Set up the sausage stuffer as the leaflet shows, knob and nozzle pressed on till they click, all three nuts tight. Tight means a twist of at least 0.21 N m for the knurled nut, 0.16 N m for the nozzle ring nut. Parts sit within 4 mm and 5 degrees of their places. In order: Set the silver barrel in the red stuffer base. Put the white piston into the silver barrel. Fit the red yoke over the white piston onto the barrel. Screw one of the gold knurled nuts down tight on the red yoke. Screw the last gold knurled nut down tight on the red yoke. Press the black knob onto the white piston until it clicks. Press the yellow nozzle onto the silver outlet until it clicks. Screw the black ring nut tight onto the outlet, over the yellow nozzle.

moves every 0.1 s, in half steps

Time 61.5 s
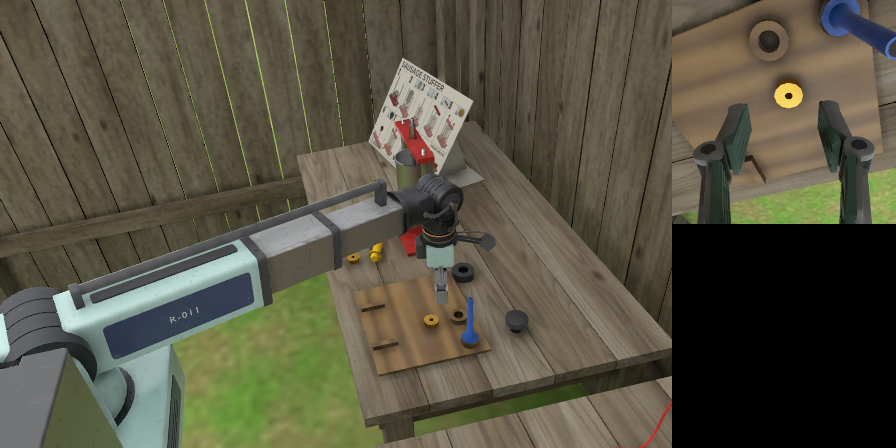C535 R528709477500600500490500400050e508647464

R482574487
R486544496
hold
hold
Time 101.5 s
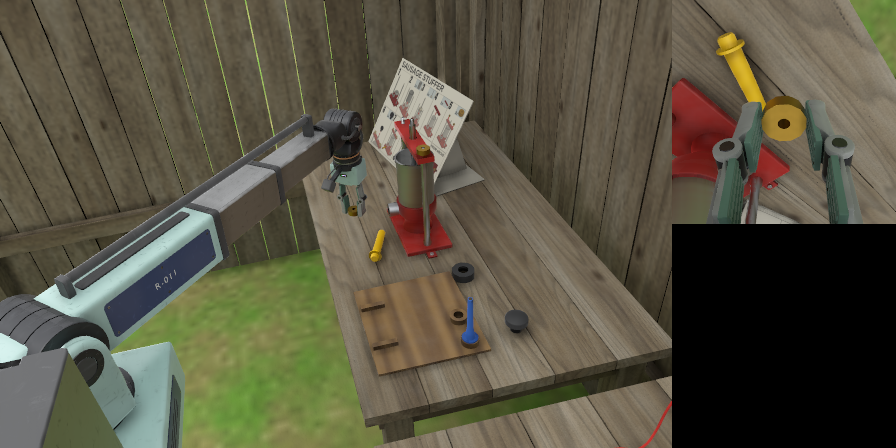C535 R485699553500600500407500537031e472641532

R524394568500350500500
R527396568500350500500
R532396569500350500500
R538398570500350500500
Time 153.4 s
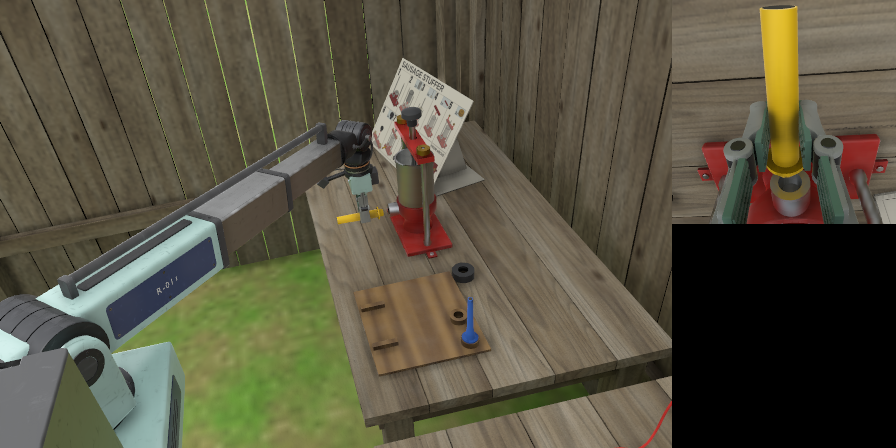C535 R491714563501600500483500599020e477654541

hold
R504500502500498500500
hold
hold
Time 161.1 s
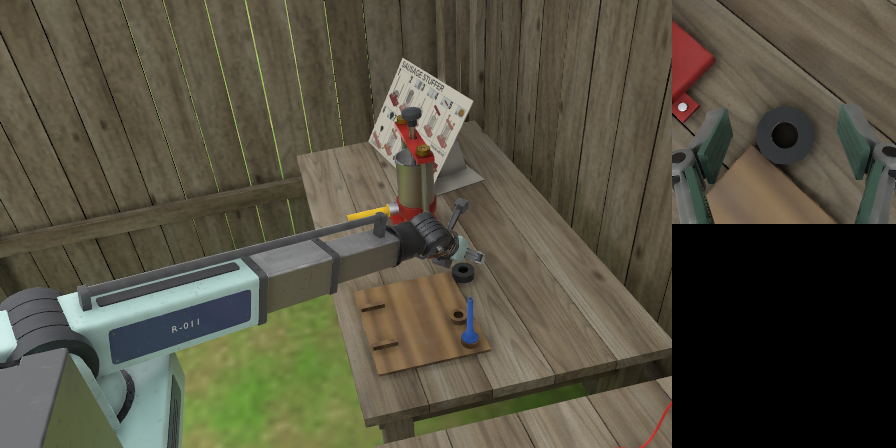C535 R547720518542572556580500440076e504672472

R508570509500516500500
R504556505
R501536502
hold
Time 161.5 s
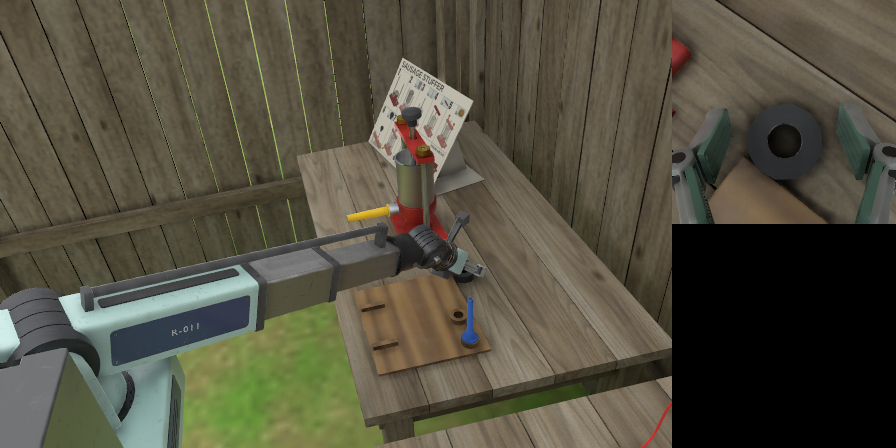C535 R548729519545572553576500435076e503681475

hold
hold
hold
R500500500500500500460
R500500500500500500460
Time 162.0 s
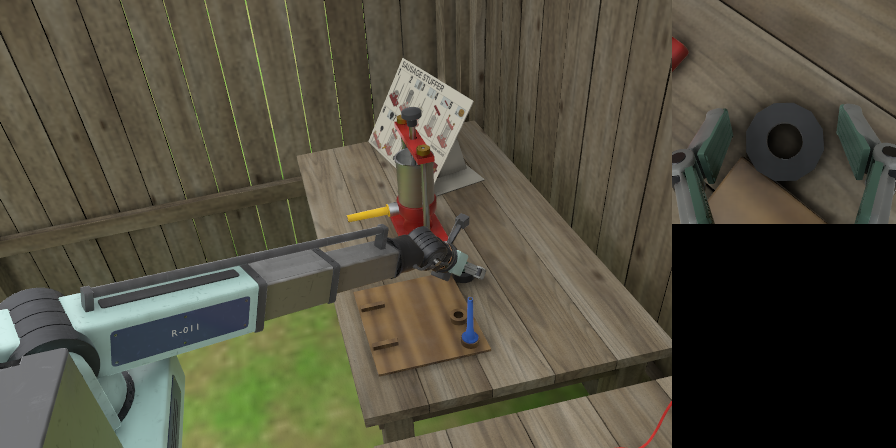C535 R548730519545572553576500435076e503681475

R500500500500500500460
R500500500500500500460
R500502500500500500460
R500500500500500500490
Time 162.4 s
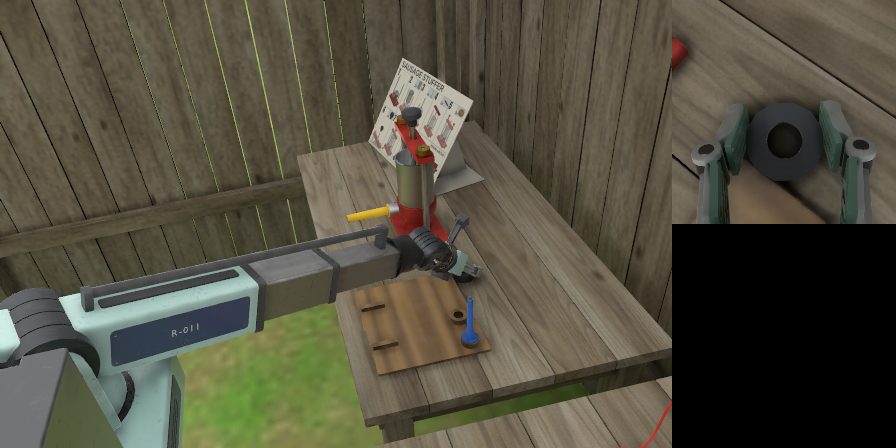C535 R548730519545572553576500435051e503681475

R500498500500500500490
R500486500500500500490
R498470501
R484450503497498497500
R464438503490494490500
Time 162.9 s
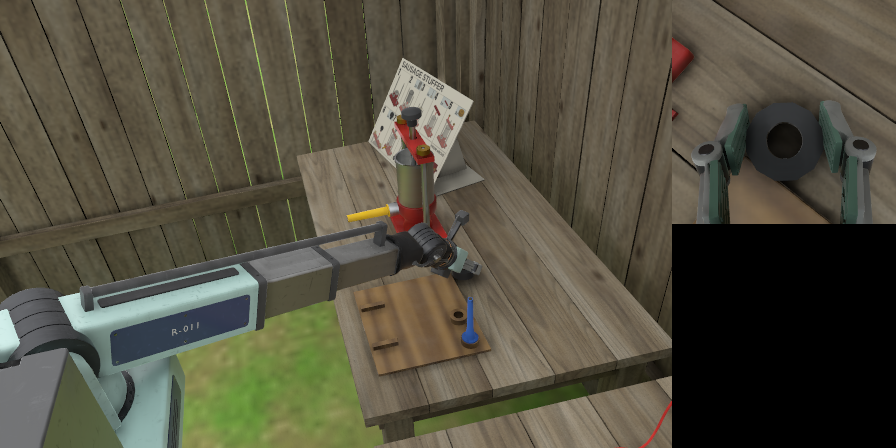C535 R548727520545572553576500435051e503678475

R428436506473482473500
R401442508454468455500
R387454509433454439500
R387462509418446430500
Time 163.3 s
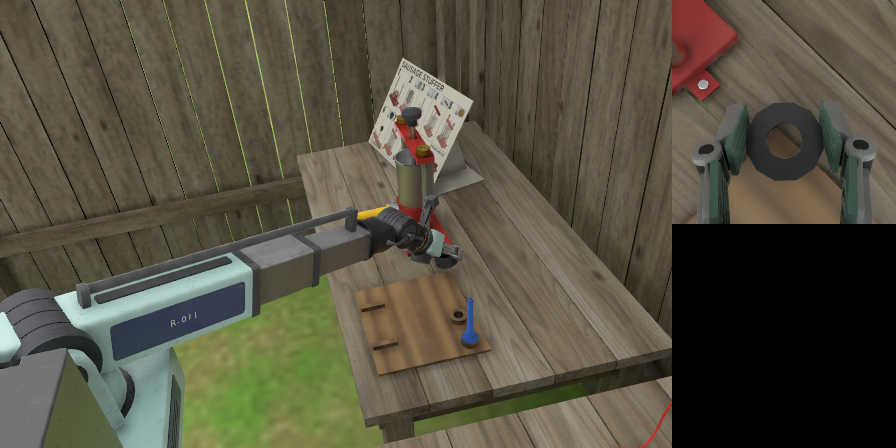C535 R535718521552572545581473448051e488670479

R394470508405442430500
R398474508399440432500
R401476508393442437500
R401478508388444444500
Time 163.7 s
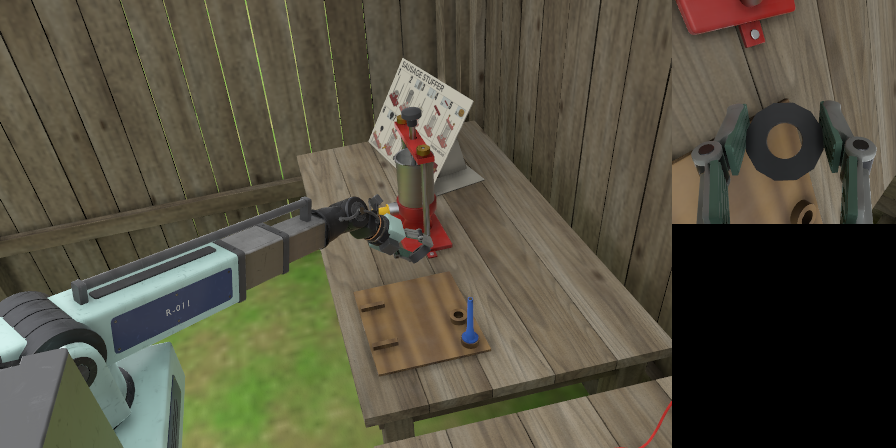C535 R519714522567569527572431499051e466668488

R399480509383446450500
R401480511380448456500
R399482515376452464500
R400484516374454471500
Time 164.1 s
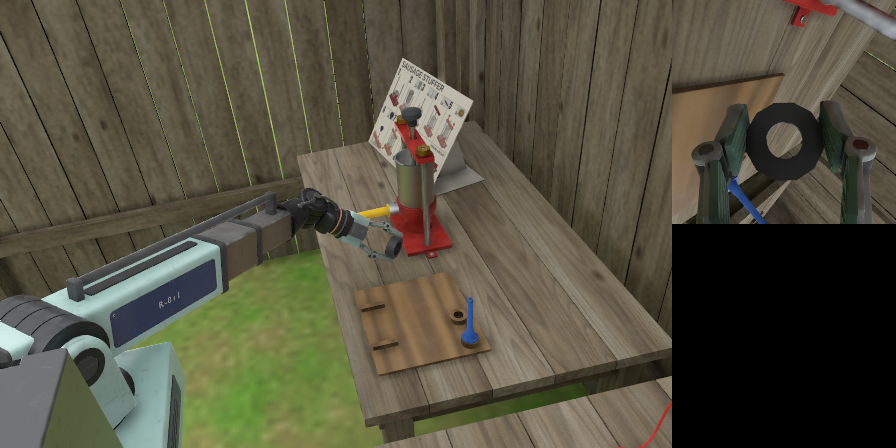C535 R503711523579561506545435561051e447670499

R399488522370458479500
R400490526368462486500
R401494533366468493500
R403496539366472500500
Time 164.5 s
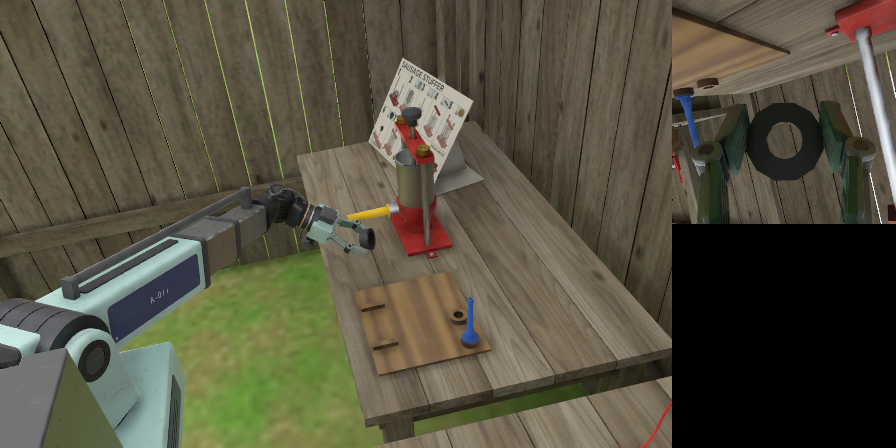C535 R488709527586549485523489597051e431674513

R410502547364476507500
R414506556365480514500
R424514569364486520500
R433520580368490524500
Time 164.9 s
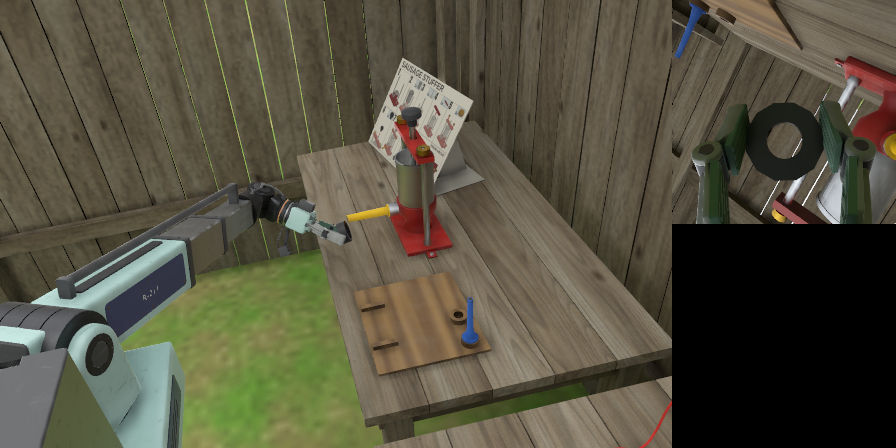C535 R474710535587535465510557582051e419682532

R444528596378496527500
R456530605395498528500
R484528598422502522500
R510522582451502516500
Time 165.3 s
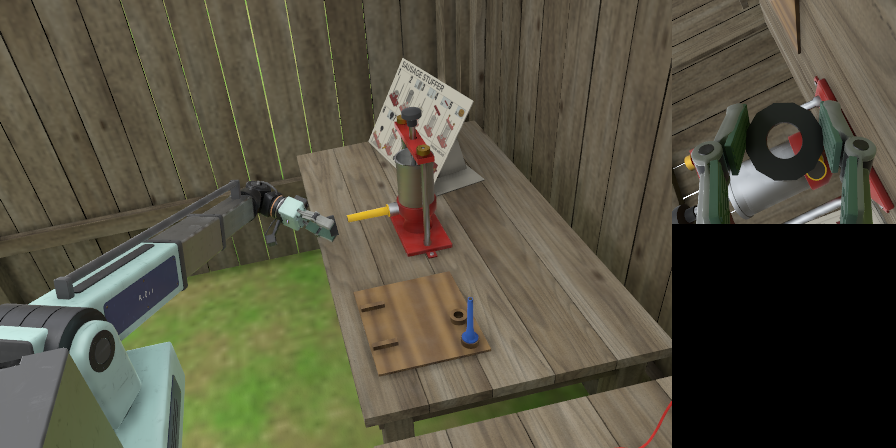C535 R467714550584521450498593536051e415694555

R531514555
R539508530490500503500
R531502513
R518500506
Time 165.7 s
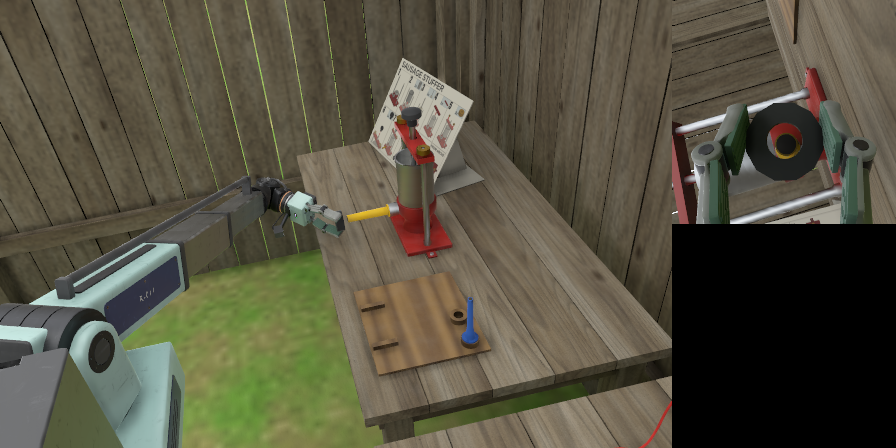C535 R472716557583518447495597526051e420697563

hold
hold
hold
R508500501
R515500503
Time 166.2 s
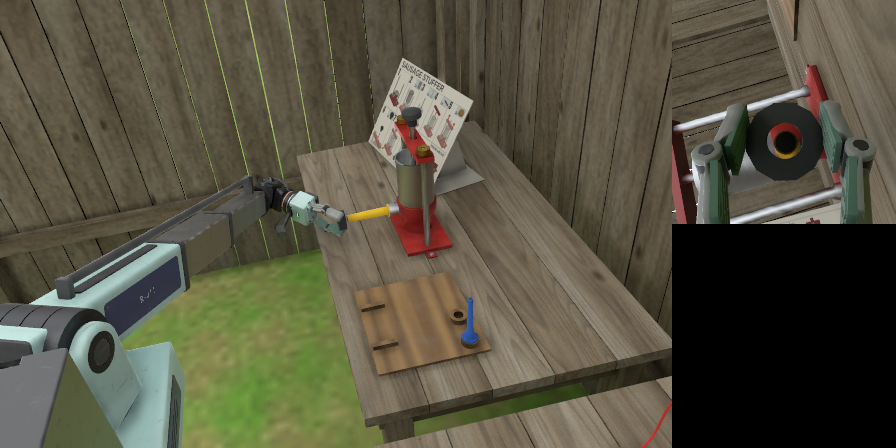C535 R473716557583518447495597526051e421697564

R527500504
R533500506
R536500507
R536500507
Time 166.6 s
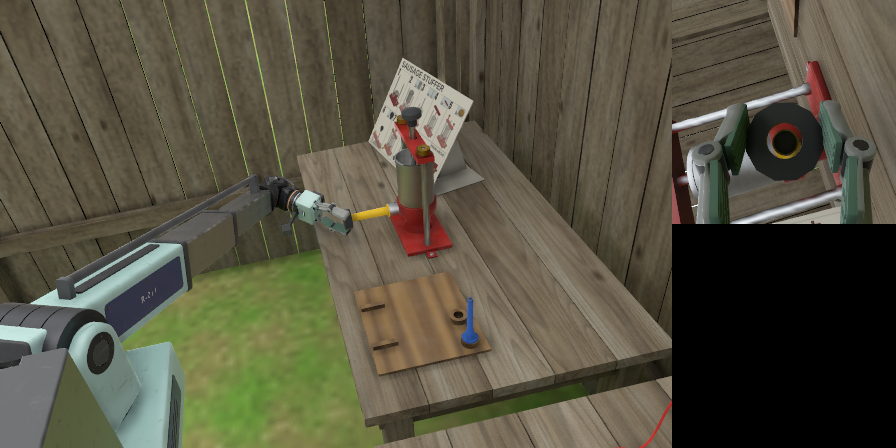C535 R477716558583518447495597526051e425697565

R526500507
hold
hold
hold
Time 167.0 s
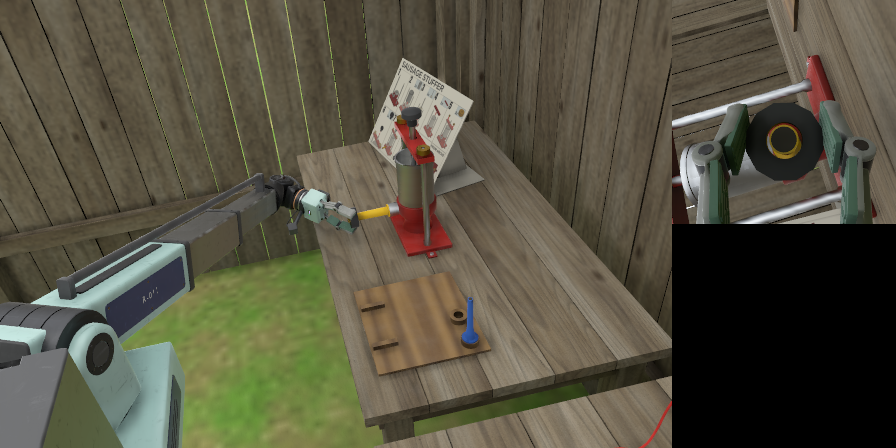C535 R481716559583518447495597526051e428697566

hold
R520500502
R539500507
R561500512
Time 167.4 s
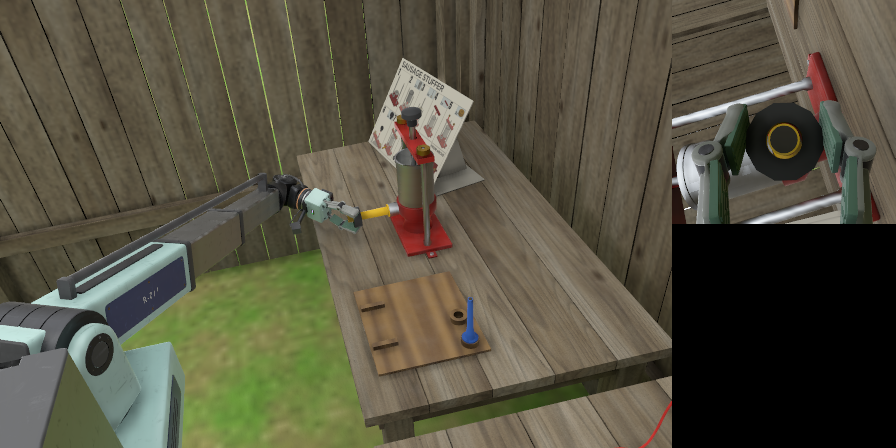C535 R484716559583518447495597526051e430697566

R574500515
R582500516
R585498516
R573498513
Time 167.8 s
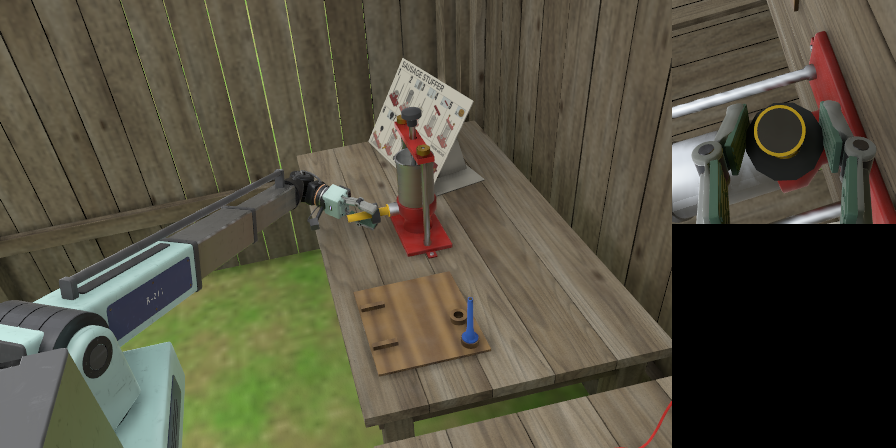C535 R496716562583518447495597526051e440698569

R557500510500498500500
R539500507
R527500504
hold
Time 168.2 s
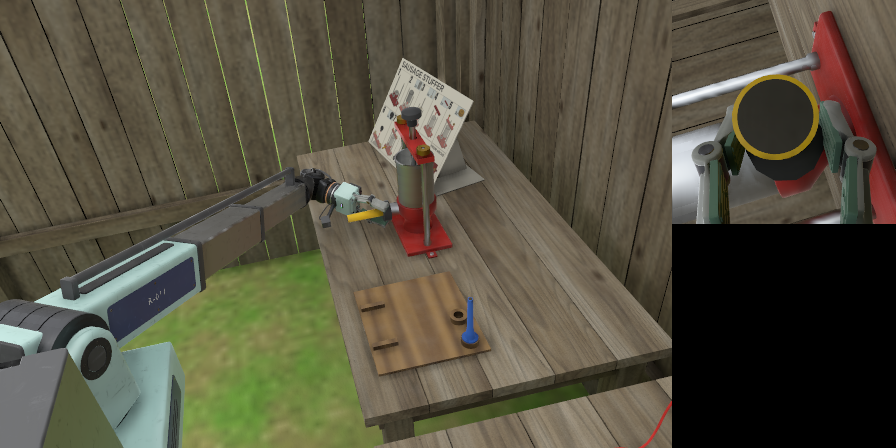C535 R502716563583518448495597526051e447698570

hold
hold
R503500500513500503500
R503502500528500506500
R504504502557500510500
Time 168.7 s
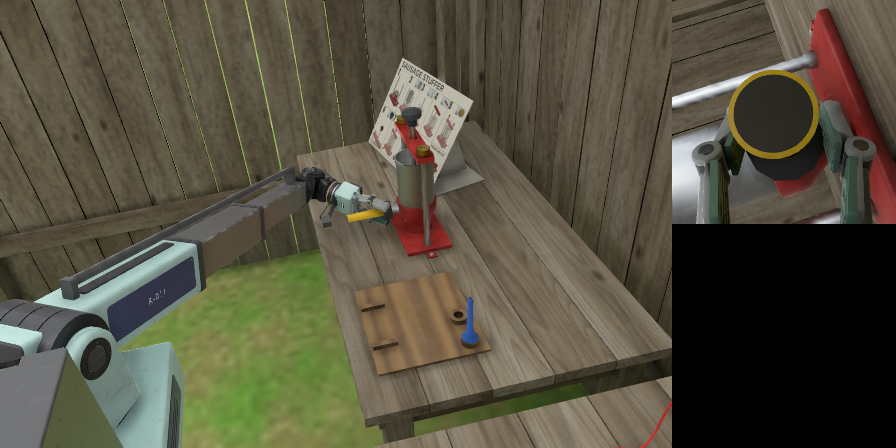C535 R503716563583521449494595530051e448696570

R503506503582500516500
R504506505603500520500
R503506507613500522500
R502506509618500523500
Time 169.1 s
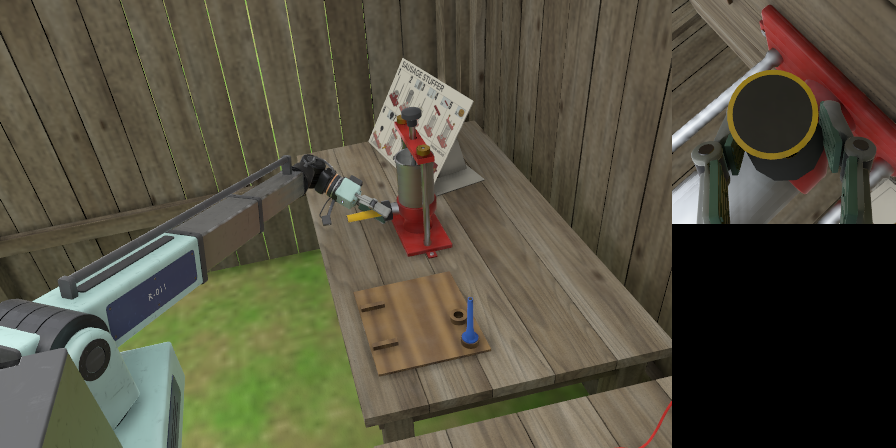C535 R502717563580549465487571569051e449682560

R502504509618500523500
R503502510618500523500
R503500510618500523500
R503498510618500523500
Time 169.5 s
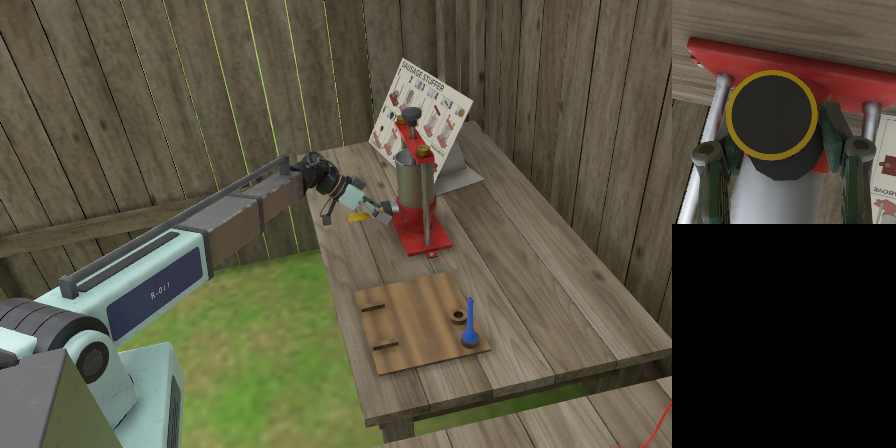C535 R502717565573569503481515597051e451673541

R503498510618500523500
R503496510618500523500
R502494509612500521517
R502496506573500514500
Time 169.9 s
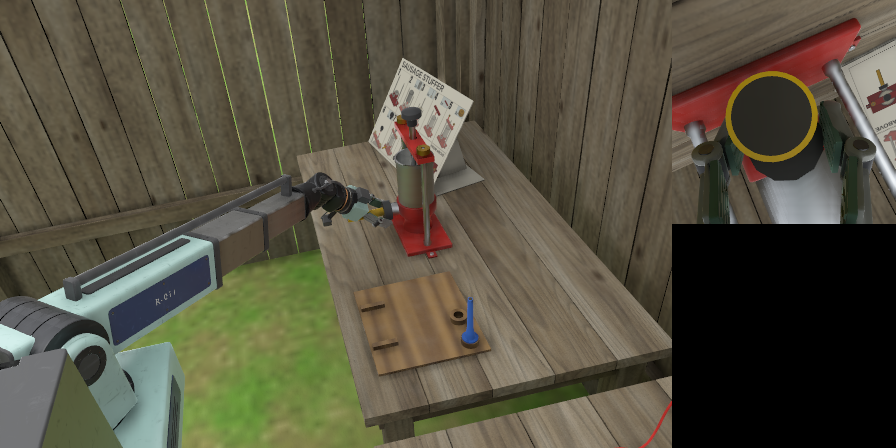C535 R502717566565562545483454587051e454675519

R503498503524500504500
R504500499467500494500
R502502496427500487500
R501502494402500481500
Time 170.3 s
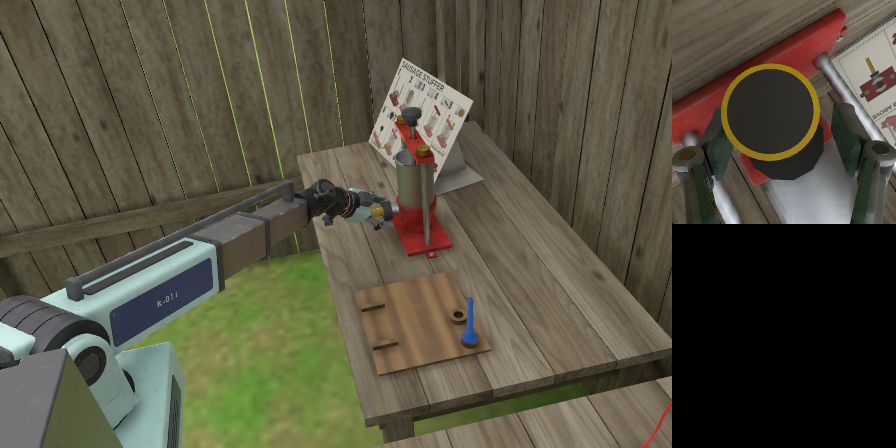C535 R503717566565562544483455588068e455675520

R501502492391500480500
R498500491386500479500
R500498490386502479500
R500496490386502479500
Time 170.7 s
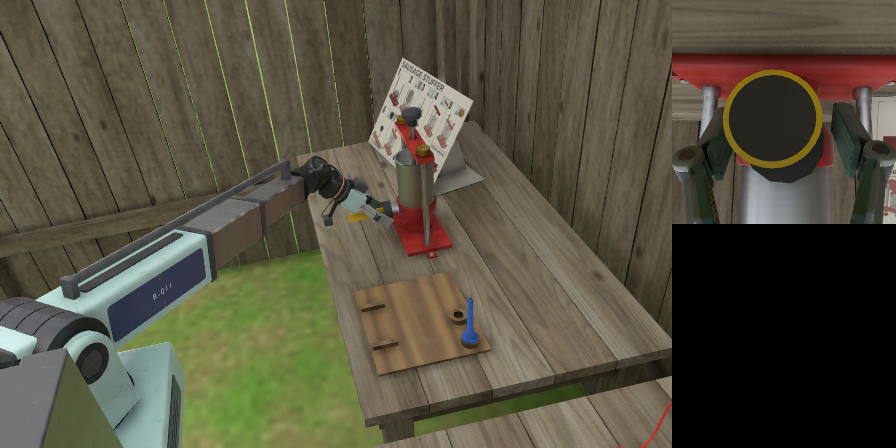C535 R503717565573569506480512597068e452673539

R500494490386502479500
R501494492384502478500
R499494493384502478500
R499492496384502478500
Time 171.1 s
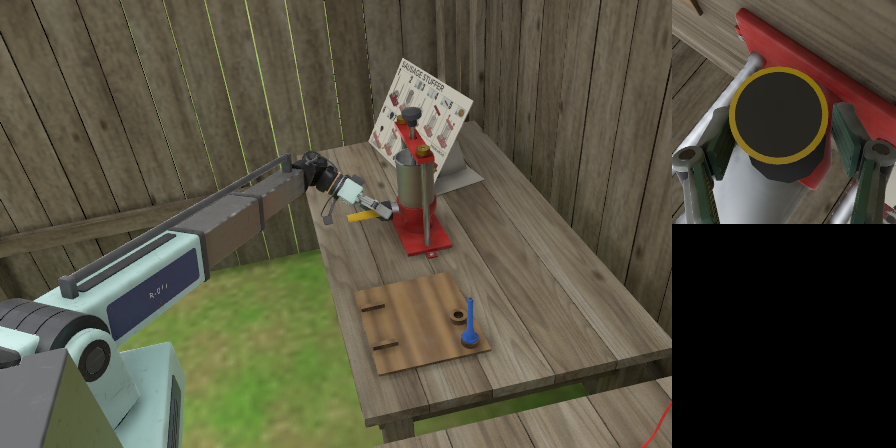C535 R503717563580551468485567573068e450681559

R499492496384502478500
R499492496384502478500
R499492498393502479460
R499496498432502486460
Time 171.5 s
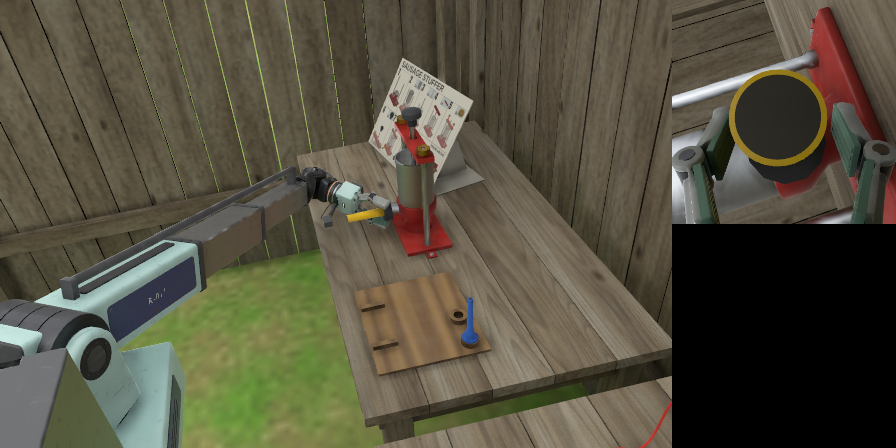C535 R503715563584515447495598521067e448699570

R498498501479500496460
R498502501533500506460
R500506503574500515490
R500508503598500519490
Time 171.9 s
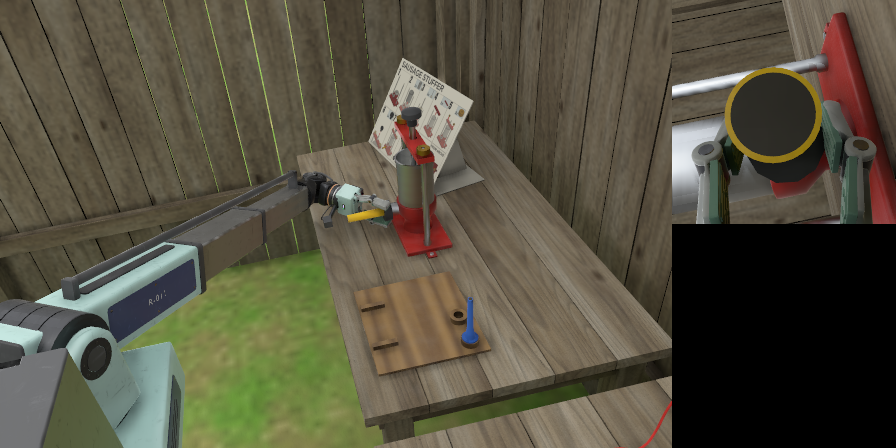C535 R503716563583516447496597522051e448699570

R499508506610500522490
R499506506613500522500
R499506508614500521500
R499504508614500521500
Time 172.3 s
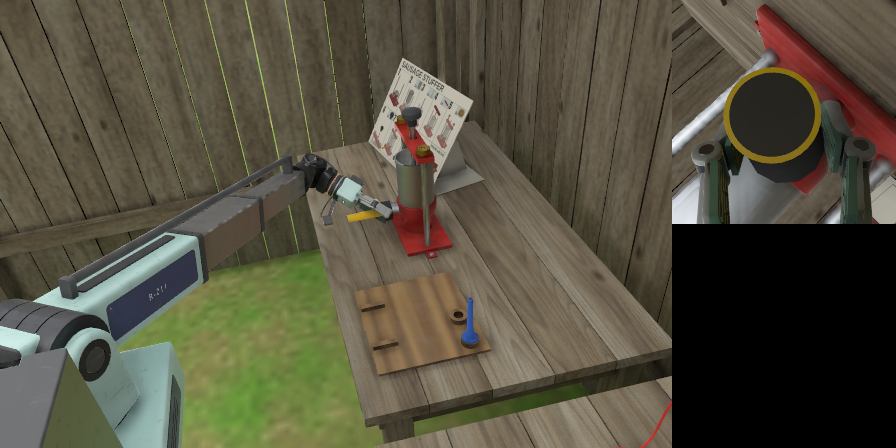C535 R503717563580551467486568572051e450682559

R498502510616500522500
R498500510616500522500
R498500510614500521500
R498498510614500521500
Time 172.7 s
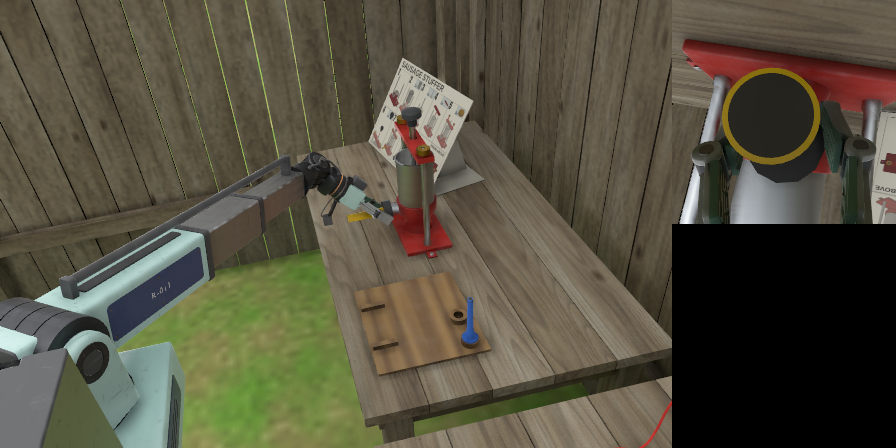C535 R503717565572569505481513597051e452673540

R498496510614500521500
R499494508614500521500
R499492508609500520500
R498492504581500514500
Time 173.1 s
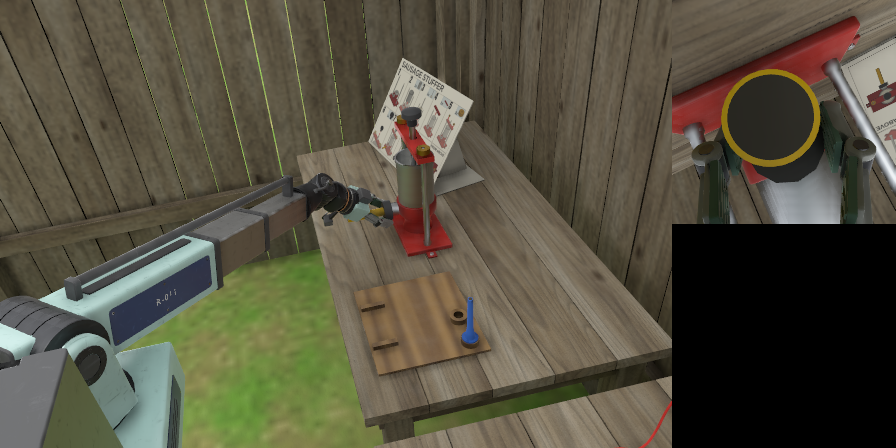C535 R503717566565561546483453587051e455676519

hold
hold
hold
R499496498
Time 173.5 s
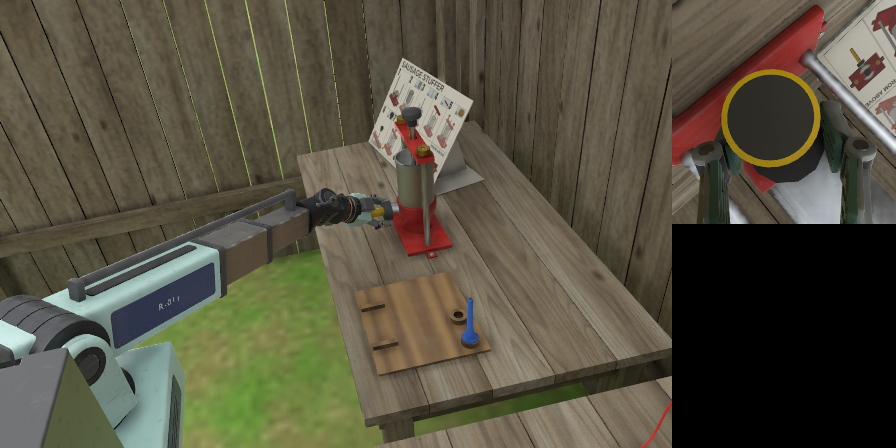C535 R503717567562553557486436575051e456679513

hold
R499496498499500498517
R499496498490500498500
R500498497475500494500
R501502494446500490500
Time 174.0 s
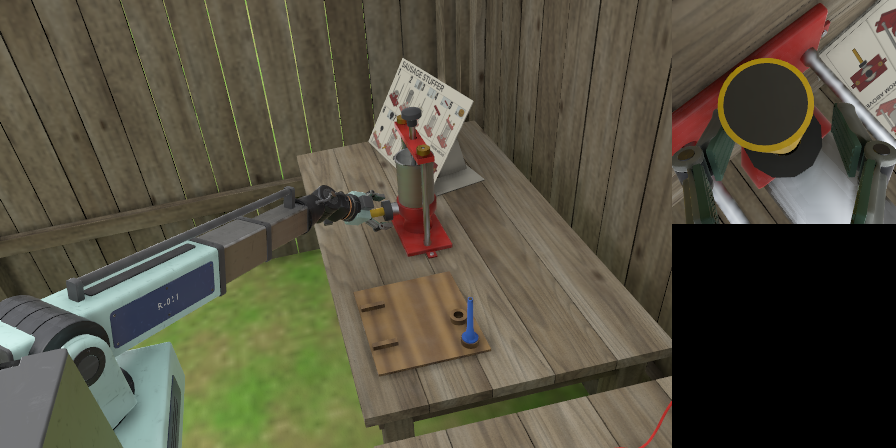C535 R503716566563556554484441579068e455678514

R502506496418500484500
R501506494398500482500
R501502492388500479500
R501500492386500479500
